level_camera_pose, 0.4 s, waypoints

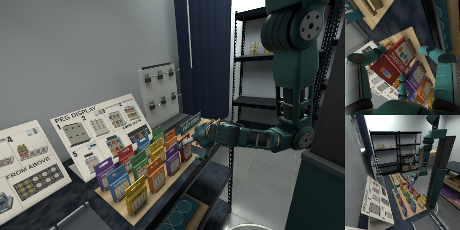R 35 399 585, -54 73 42, -25 34 -91, 83, tips 0 -49 153, 43 25 152, -43 25 153. Base. Camera 462, -4 37 93, 99 11 0
R509600396446573542475534409083t500500500i500500500m500500500 B500500500

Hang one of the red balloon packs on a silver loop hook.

R509602397446573542475534409052t500512498i484491497m516491497
